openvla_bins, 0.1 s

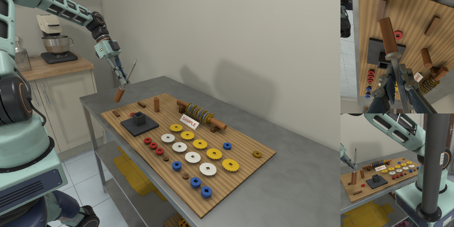R -215 -155 901, 43 89 15, 38 -33 87, 9. Base. Camera 510, 1 -86 -50

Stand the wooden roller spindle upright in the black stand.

127 125 124 128 142 122 0 128 128 128
